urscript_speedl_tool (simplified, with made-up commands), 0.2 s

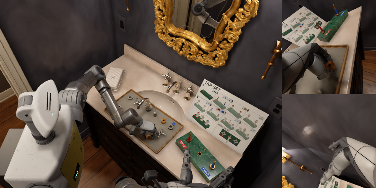R 182 600 290, 50 13 85, 86 3 -51, 104, tips 9 -10 133, 25 112 135, 7 113 135, -11 113 131. L 41 1255 772, 0 100 0, -100 0 -4, 27, tips 15 -29 134, 26 -72 135, 7 -72 135, -11 -45 63. Base. Camera 1288, 0 74 67, 100 1 0

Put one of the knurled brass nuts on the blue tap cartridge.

right: speedl(in_tool([0.000, 0.000, 0.000, 0.00, 0.00, 0.00]), a=5)
right: rq_move(0)
right: set_thumb([0.000, 0.000, 0.000])
right: set_index([0.000, 0.000, 0.000])
right: set_middle([0.000, 0.000, 0.000])
right: set_ring([0.000, 0.000, 0.000])
left: speedl(in_tool([-0.015, -0.097, -0.140, 0.00, 0.00, -0.27]), a=5)
left: rq_move(226)
left: set_thumb([0.000, 0.000, 0.000])
left: set_index([0.000, 0.000, 0.000])
left: set_middle([0.000, 0.000, 0.000])
left: set_ring([0.000, -0.001, -0.007])
set_base([0.000, 0.000, 0.00])
